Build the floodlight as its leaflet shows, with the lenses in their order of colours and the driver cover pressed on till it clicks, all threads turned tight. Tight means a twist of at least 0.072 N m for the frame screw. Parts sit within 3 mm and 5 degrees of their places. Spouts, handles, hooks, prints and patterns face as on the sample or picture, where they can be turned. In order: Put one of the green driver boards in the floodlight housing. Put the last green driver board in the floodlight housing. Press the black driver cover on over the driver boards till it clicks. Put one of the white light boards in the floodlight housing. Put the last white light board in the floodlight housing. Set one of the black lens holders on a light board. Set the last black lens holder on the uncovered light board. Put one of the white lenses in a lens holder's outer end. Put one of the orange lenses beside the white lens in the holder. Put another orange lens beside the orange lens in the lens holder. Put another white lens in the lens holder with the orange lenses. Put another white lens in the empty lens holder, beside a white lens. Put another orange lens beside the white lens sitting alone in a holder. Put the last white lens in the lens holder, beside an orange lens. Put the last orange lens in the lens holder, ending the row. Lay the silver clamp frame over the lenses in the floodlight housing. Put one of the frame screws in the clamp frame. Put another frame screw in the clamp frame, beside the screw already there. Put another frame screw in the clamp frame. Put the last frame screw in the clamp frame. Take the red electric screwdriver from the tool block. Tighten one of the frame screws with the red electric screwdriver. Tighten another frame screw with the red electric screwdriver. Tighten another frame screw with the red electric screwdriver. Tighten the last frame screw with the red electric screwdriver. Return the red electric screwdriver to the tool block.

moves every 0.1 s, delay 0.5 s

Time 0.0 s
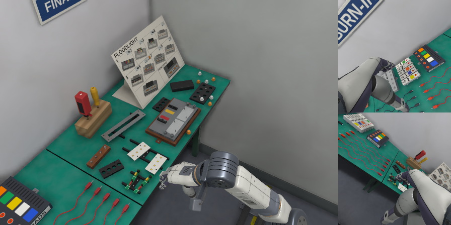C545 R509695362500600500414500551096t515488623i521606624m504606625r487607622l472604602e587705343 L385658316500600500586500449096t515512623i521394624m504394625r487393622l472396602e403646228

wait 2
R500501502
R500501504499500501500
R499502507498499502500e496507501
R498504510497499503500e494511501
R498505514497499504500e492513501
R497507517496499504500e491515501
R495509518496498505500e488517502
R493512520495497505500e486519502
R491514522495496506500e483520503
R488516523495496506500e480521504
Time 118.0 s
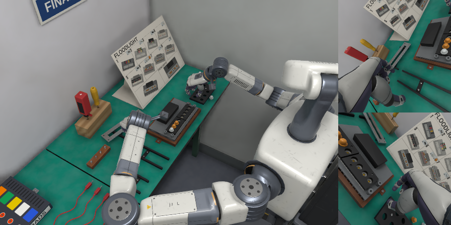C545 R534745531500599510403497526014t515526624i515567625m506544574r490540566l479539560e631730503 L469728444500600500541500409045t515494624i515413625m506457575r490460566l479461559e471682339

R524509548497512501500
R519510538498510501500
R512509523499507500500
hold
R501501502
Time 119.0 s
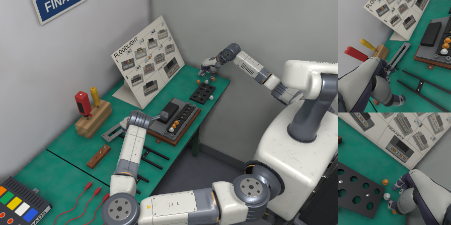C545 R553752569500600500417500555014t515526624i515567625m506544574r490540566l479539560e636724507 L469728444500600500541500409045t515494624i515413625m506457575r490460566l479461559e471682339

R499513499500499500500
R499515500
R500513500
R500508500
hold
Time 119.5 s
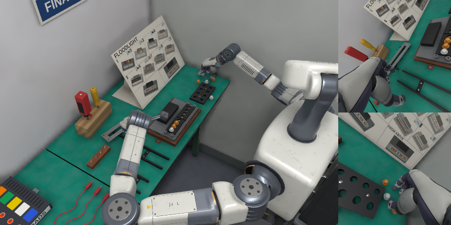C545 R553752568500600500417500555014t515526624i515567625m506544574r490540566l479539560e636724507 L469728444500600500541500409045t515494624i515413625m506457575r490460566l479461559e471682339

hold
R500500500t500504500i500496500
hold
Ri500496500
Rt500503500i500495500
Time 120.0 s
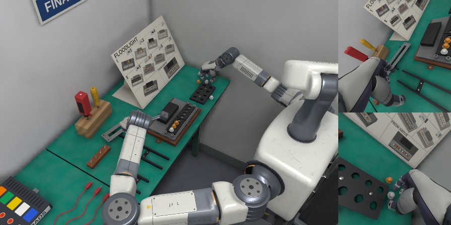C545 R553758568500600500416500555014t515526624i515567625m506544574r490540566l479539560e636726505 L469728444500600500541500409045t515494624i515413625m506457575r490460566l479461559e471682339

Ri500495500
Rt499503500i500495500
Rt499503500i500495500
Rt500499500i500499500
Rt501503499i501495498m500500499r500500499l500500499
Rt501506498i501493497m500500497r500500497l500500497
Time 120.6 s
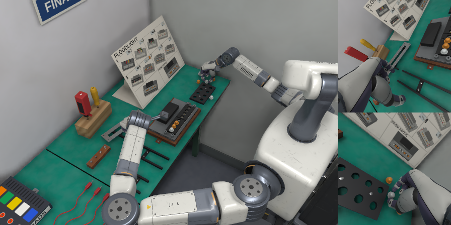C545 R553758568500600500416500555007t516531624i516562626m506544574r490540566l479539560e636726505 L469728444500600500541500409045t515494624i515413625m506457575r490460566l479461559e471682339

Rt501507498i501494498l501500497
Rt501508498m500500497r500500497
Rm500500497r500500497l501501498
Ri501494498m500500497l500500498
Rt501506499m500500497r500500497l500500498
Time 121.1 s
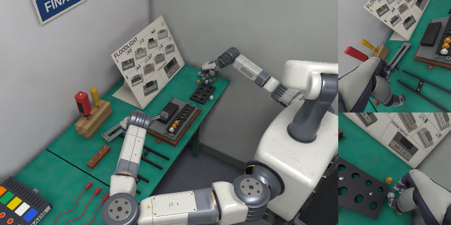C545 R553757568500600500416500555005t515531624i516558625m506544574r490540566l479539559e636726505 L469728444500600500541500409045t515494624i515413625m506457575r490460566l479461559e471682339

Rm500500497r500500497l500500498
R500498500t501505499i501495499m500500497r500501498l500501498
R500494500t500504499i500496499
R498487495t500503499m499500500l500501500
R494481488500499500500i500497499m500500501r499501501l500500501
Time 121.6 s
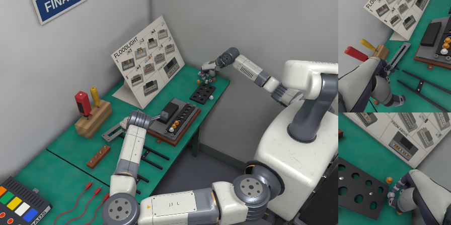C545 R553758568500600500416500555004t515532624i516558625m507544569r490540561l479540556e636726505 L469728444500600500541500409045t515494624i515413625m506457575r490460566l479461559e471682339

R488478476500497500500m500500502
R481479463500497500500t501503499r500500502l500499501
R476483454500496500500m500499502l501499501
R474487450500496500500
R474490449500496499500i500498500r500500501l501500501
